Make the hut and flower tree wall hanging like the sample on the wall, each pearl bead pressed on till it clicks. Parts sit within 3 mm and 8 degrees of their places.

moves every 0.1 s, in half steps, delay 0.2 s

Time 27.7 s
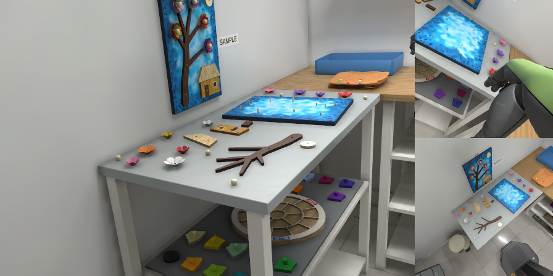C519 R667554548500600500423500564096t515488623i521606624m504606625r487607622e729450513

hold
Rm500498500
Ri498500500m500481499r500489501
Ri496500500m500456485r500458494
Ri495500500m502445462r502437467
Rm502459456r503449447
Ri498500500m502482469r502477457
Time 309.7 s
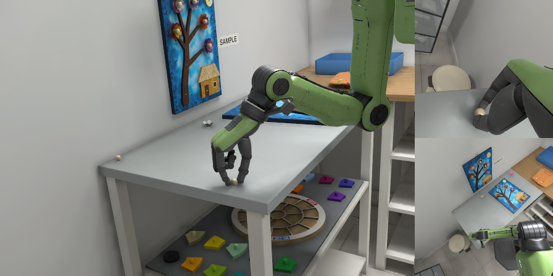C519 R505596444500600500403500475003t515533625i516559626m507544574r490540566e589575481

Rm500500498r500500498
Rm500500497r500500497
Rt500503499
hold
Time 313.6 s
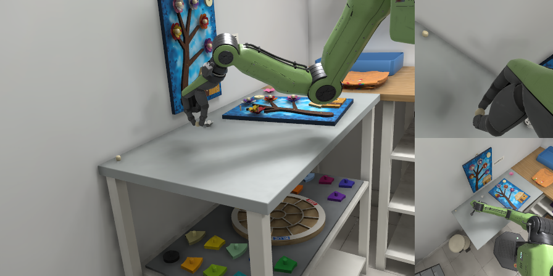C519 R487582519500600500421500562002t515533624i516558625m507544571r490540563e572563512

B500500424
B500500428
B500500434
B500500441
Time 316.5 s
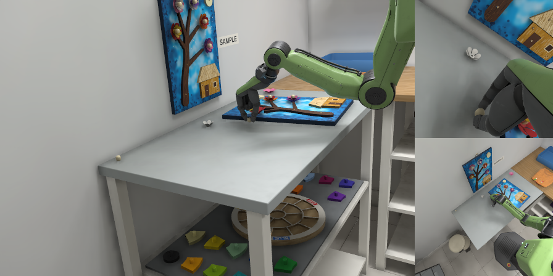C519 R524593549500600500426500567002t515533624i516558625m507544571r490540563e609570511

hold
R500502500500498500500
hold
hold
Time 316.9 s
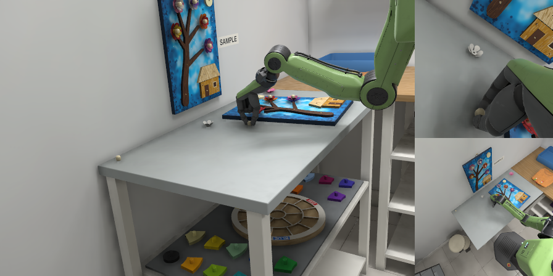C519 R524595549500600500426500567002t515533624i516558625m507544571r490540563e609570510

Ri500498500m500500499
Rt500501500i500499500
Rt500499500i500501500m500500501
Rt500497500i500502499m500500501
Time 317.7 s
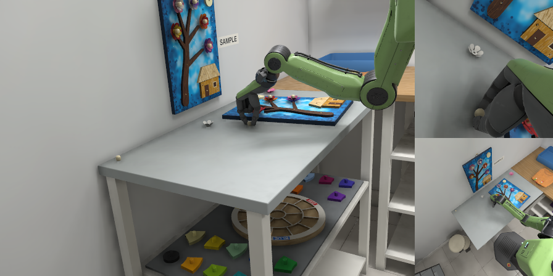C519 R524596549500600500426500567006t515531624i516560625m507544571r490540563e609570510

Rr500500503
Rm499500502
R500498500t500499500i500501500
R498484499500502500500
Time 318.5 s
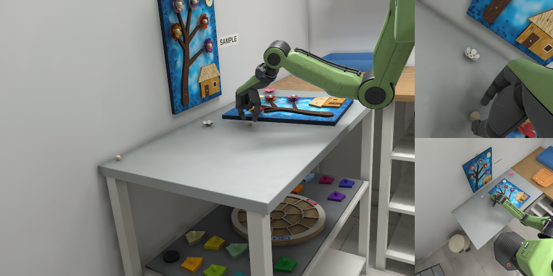C519 R524592549500600500427500568014t515526624i515567625m506544574r490540566e608570511

R537456542497532495500
R539470542497534497500
R539476542497534497500i500501500
R539482541499532497500
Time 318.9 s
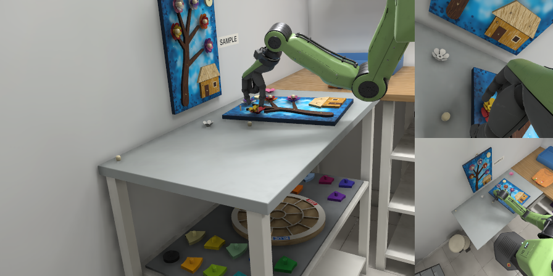C519 R532581557502600497444503583026t515519624i515576625m506544574r490540566e608566520

R539486541499532497500
R539490541499532497500
R539494541501534498500
R539498541502534501500
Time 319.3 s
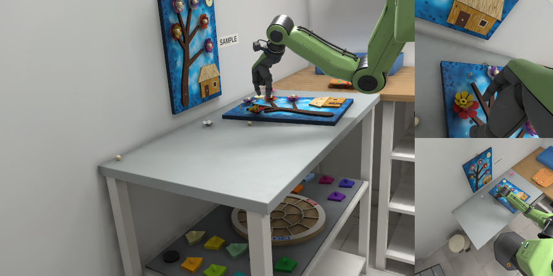C519 R540577565503600495466505594027t515518624i515576625m506544574r490540566e610563527

R541502541502532501500
R543504542504532499500
R542508544504532499500
R544514544506532502500
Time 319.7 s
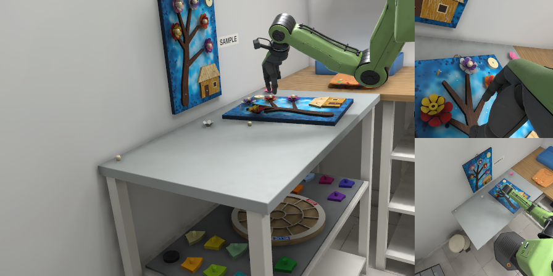C519 R548577574501600496489504599027t515518624i515576625m506544574r490540566e614560533

R543516542506530502500
R529510527504520501500
hold
hold
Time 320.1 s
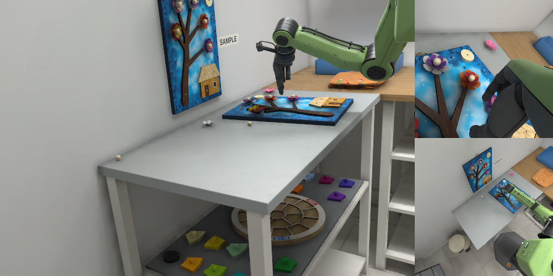C519 R556580582500600499510501600027t515518624i515576625m506544574r490540566e621557538

R500498500
B500500501
B500500511
B500500528
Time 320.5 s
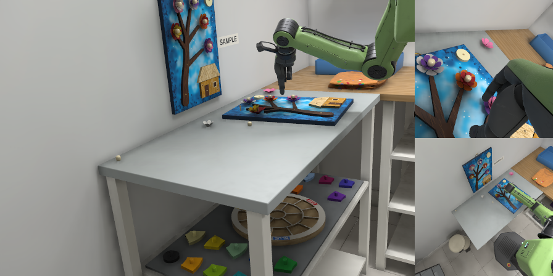C519 R557580583500600500513500599027t515518624i515576625m506544574r490540566e621556538

R496500499 B500500546
B500500555
B500500554
B500500541
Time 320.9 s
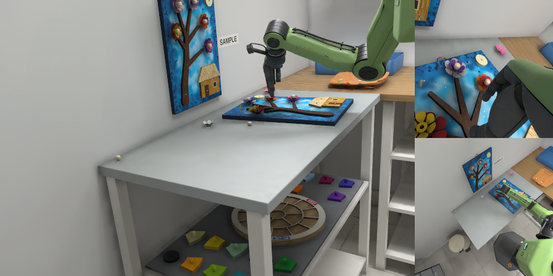C519 R547580578500600500506500600027t515518624i515576625m506544574r490540566e614556538

B500500522
hold
R502500501
hold
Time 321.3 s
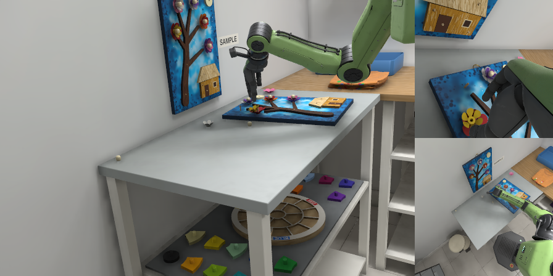C519 R530580568500600500494500600027t515518624i515576625m506544574r490540566e602556536

hold
R501500498
hold
hold
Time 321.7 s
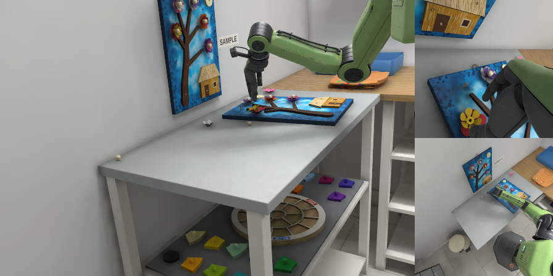C519 R530580568500600500494500600027t515518624i515576625m506544574r490540566e602556537

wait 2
R500492500e500494500
R500478500e500478500
R500464500e500464500
R500460500e500458500
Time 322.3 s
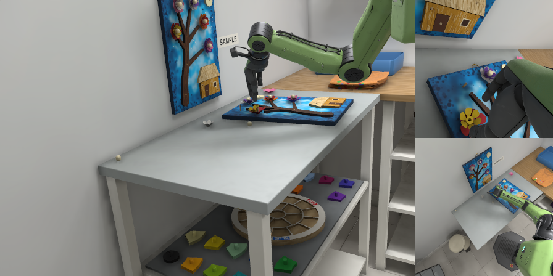C519 R531580568500600500494500600027t515518624i515576625m506544574r490540566e602556537

R501466498e500466500
R501480498e500480500
R500494500
hold
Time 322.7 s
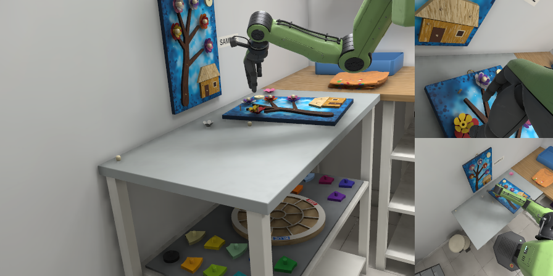C519 R530572568500600500494500600027t515518624i515576625m506544574r490540566e602548537

hold
hold
B500500502
B500500514
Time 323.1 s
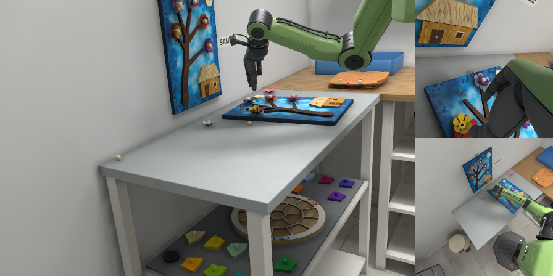C519 R530571568500600500494500600027t515518624i515576625m506544574r490540566e602547537

B500500532
B500500547
R497500498 B500500549
B500500538
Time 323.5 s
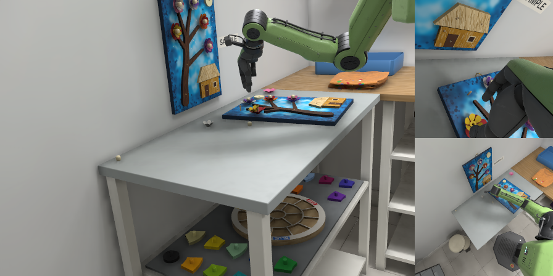C519 R525571564500600500490500599027t515518624i515576625m506544574r490540566e598547536

B500500520
hold
R504500501
hold
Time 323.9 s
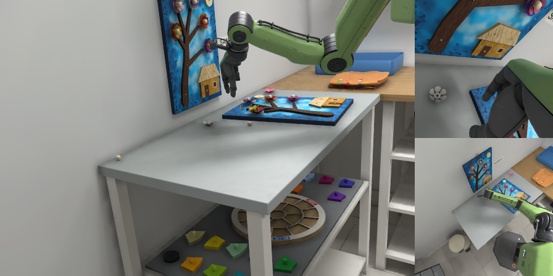C519 R511571552500600500479500598027t515518624i515576625m506544574r490540566e587547532

hold
hold
R518514519501504488500t500499500
R537528540501510476500
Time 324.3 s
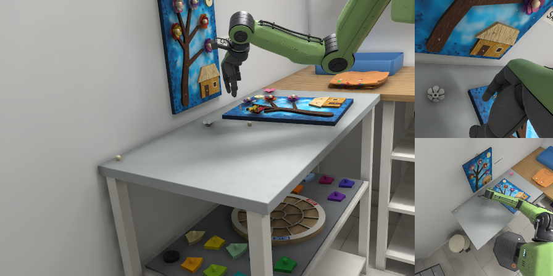C519 R512571553500600500479500598027t515518624i515576625m506544574r490540566e588547533

R548532548502512471500
R550530550502512471500
R554526548502514471500
R552522544501514473500
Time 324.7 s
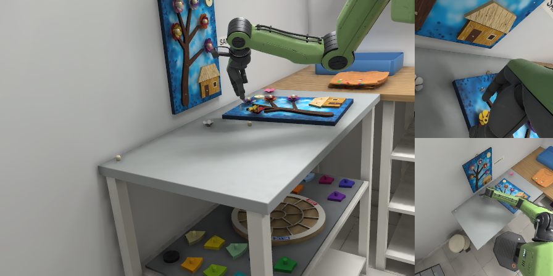C519 R520576561516599500486502599027t515517624i515576625m506544574r490540566e589546535

R535512527501508483500
R513504510
hold
hold
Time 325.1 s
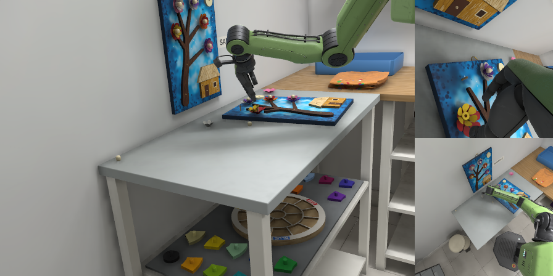C519 R529580568531595499493503600027t515517624i515576625m506544574r490540566e590544537

R502518501500494500500
R503536502498488499500
R503538500497490500500
R501528498499494502500
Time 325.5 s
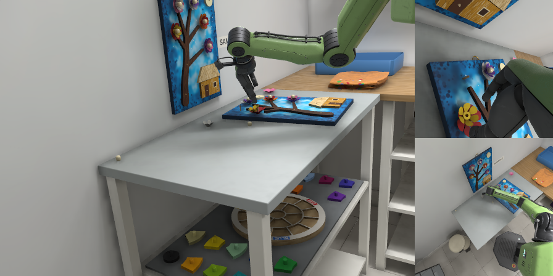C519 R530583568531595500491503600028t515517624i515576625m506544574r490540566e590544537

R498520499499496502500
R498514499
R500508500
hold
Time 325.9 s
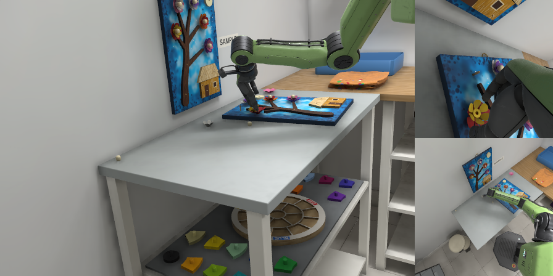C519 R530588568531595500486505599028t515517624i515576625m506544574r490540566e593545536

hold
Rt500504500i500496500
Rt500505500
Ri500496500
Rt500504500i499496500
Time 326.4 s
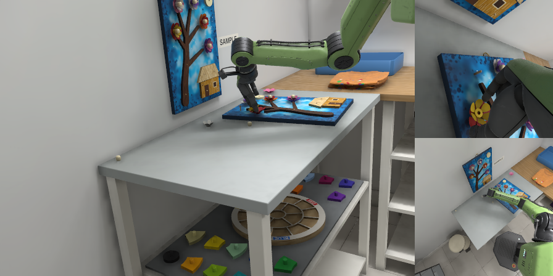C519 R530589568531595500486505599025t515519624i515574625m506544574r490540566e593546536

Rt500503500i499496500
Rt500503500i500495500
Rt500503500i500495500
Rt500501500i500498500
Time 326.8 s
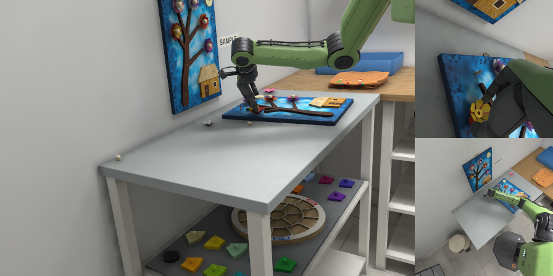C519 R530589568531595500486505599019t515523624i515571625m506544574r490540566e593546536

Ri500498499m500500499r500500499
Rm500500498r500500498
hold
hold
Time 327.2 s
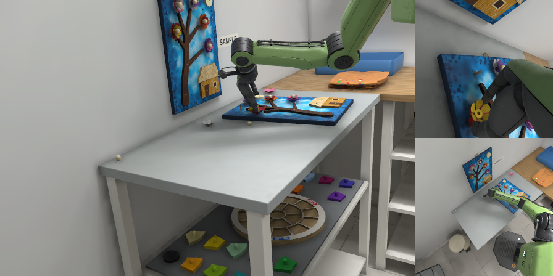C519 R530589568531595500486505599018t515523624i515570625m506544573r490540565e593546536

R500490500500510500500m500500499
R497478498500518500500
R487468490499510502500
R478466480498496503500t500502500r500501499
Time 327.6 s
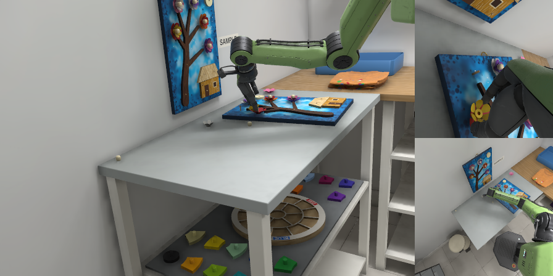C519 R530588568531595498491505599018t515523624i515570625m506544572r490540564e592546536

R466474468497482508500
R458486459494474511500
R455496454494470511500i500498500
R455500454494468511500
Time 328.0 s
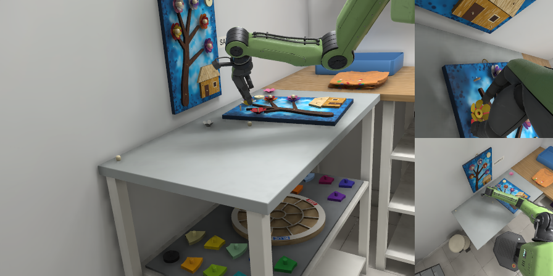C519 R524582563527596498485506599018t515524625i515570625m506544571r490541563e589545535

R456502453496468512500
R456502453494470513500
R456502450494470513500
R456502450496470515500i500498500
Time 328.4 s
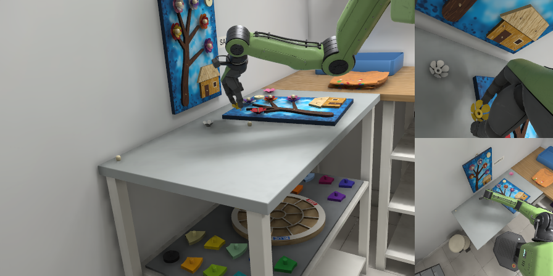C519 R515582554519598500462508592018t515524625i515569625m506544571r490541563e588548531

R458502449498470516500
R460502448498470516500t500502500
R460502448498472516500i500497500
R463502450498474516500t500503499
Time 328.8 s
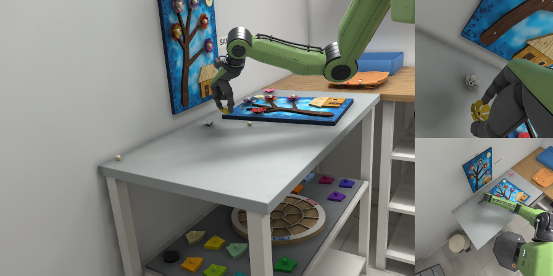C519 R505582544509600501442505581017t515524625i515569625m506544571r490541563e587552525

R478502467500484510500
Ri500497499
R497500498i500496499
R498500499500500500500
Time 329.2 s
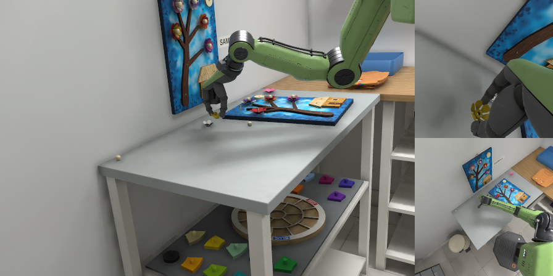C519 R499582536500600500430500572017t515524624i515569626m506544571r490541563e588555520

Ri500497500
hold
B500500491
B500500475
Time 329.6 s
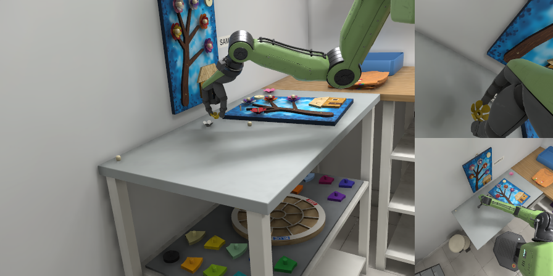C519 R499583535500600500430500571016t515524624i515569626m506544571r490541563e588555520

R502500501 B500500456
R503500502 B500500443
B500500435
B500500434
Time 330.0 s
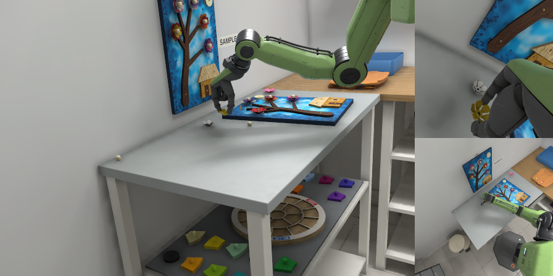C519 R505583543500600500435500576016t515524624i515568626m506544571r490541563e593555522

B500500438
B500500448
B500500462
B500500480
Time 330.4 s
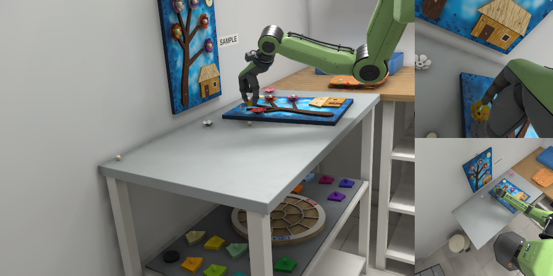C519 R530583565500600500452500588016t515524624i515568626m506544571r490541563e609555526

hold
R496498499
hold
R500500500
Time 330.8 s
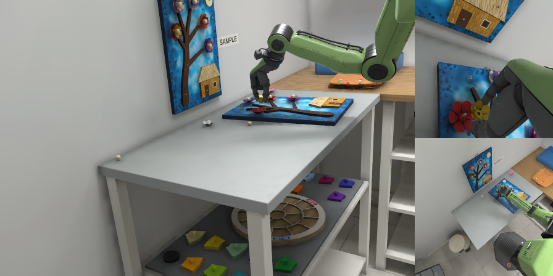C519 R537583570500600500457500590016t515525624i515568626m506544571r490541563e616555526

hold
hold
R498502499500498500500
R489508494503490499500
R482516490503484499500
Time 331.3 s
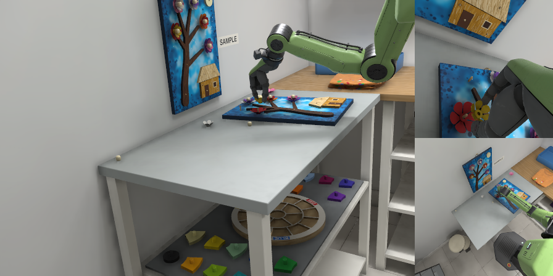C519 R536583570500600500457500590016t515525624i515568626m506544571r490541563e615555526

R486516493502488501500
R494512498
R501506498500498500500
hold
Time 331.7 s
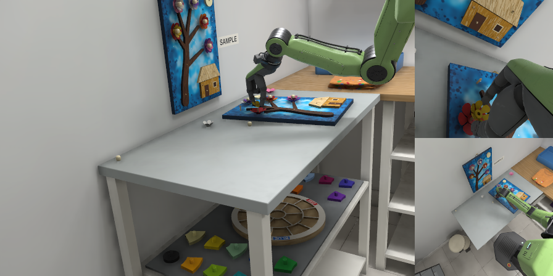C519 R534585569500600502450499586016t515525624i515568626m506544571r490541563e615556525

hold
R500500500
hold
R500506500e500506500
R500514500e500514500
R500518500e500518500
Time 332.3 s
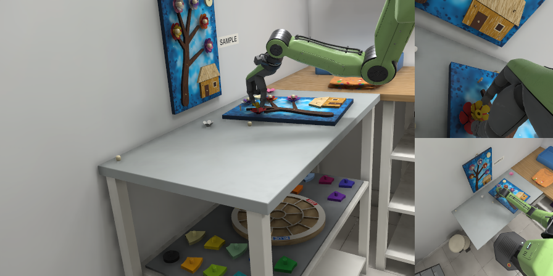C519 R534586568501600502449499586016t515525624i515568626m506544571r490541563e615556524

hold
hold
hold
hold
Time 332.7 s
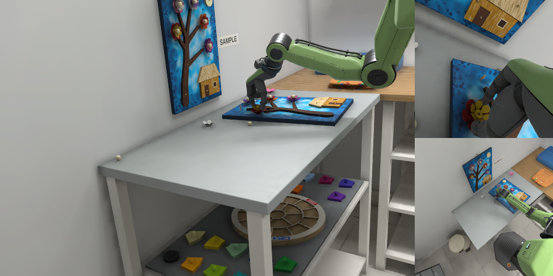C519 R534589569501600501449499586016t515525624i515568626m506544571r490541563e615559524

Ri500498499
Rt500501500i500499500
Rt500499500i500501500
Rt500497500i500503500
Rt500496500i500504500
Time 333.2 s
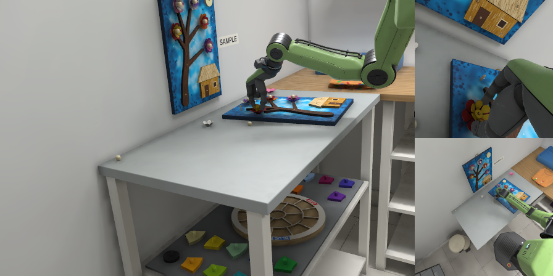C519 R534589569501600501449499586016t515525624i515568626m506544571r490541563e615559524

Rt500495500i500506500
Rt500492500i500509500m500500501r500500501
Rt500496500i500505499m500500502r500499502
Rm500500502
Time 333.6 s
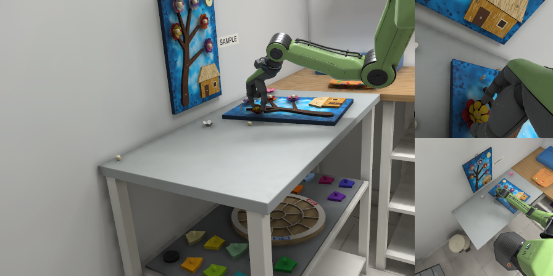C519 R534589569501600501449499586020t515522624i515571626m506544571r490541563e615559524

Ri500499500m500500502r500499502
R500496500r500500501
R500482500500502500500
R496468494
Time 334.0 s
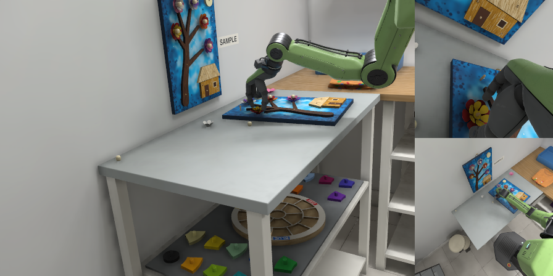C519 R534589569501600501449499586028t515517624i515577625m506544574r490540566e615559524

R488468474498494499500
R480478455498484499500t500505500i500495500
R473498444498478499500
R473514439498474499500i500495500
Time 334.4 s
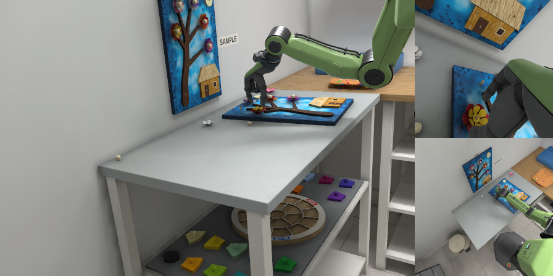C519 R532583565501600501447500585028t515517624i515577625m506544574r490540566e613558524

R473522438499472502500t500503500i500495500
R476522441499474502500t500503500
R485514463500484500500t500503500
R492504487500494500500t500499500
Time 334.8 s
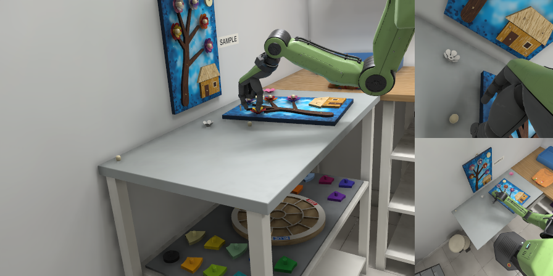C519 R527586553500600500432500573019t515522624i515570626m506544574r490540566e611562516

Rt500501500i500497499m500500499r500500499
R500500500t500502500i500499500m500500501r500500501
R501504498t500502500i500497500m500500499r500500499
R496520492500496500500t500502500i500498500m500500498r500500498
